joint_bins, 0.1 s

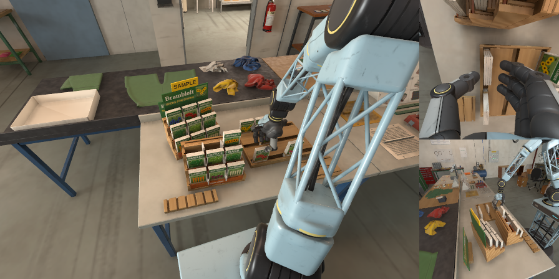R joints 38 23 11 123 -4 30 -22, 540 -256 161, 8 0 -100, 100 -5 8, 40, tips 0 -33 176, 30 30 178, 0 31 178, -30 31 178. Torso joints 507. Base. Camera 16 181 858, 66 -19 -73, -28 -96 0

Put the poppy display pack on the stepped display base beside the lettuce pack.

128 130 127 129 127 125 128 51 128 128 128 128 128 128 128 128 128 128 128 128 128 128 128 128
